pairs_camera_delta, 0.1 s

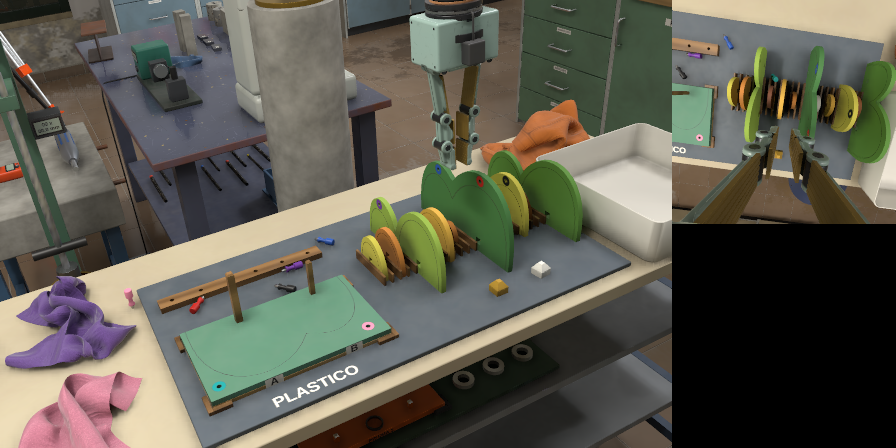R 210 -125 1170, 10 86 49, 89 -30 35, 20. Camera 751, -9 -85 -52

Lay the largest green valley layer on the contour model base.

position x=+20 y=-16 z=+44 rotation rx=+1.4 ry=+0.1 rz=+0.6
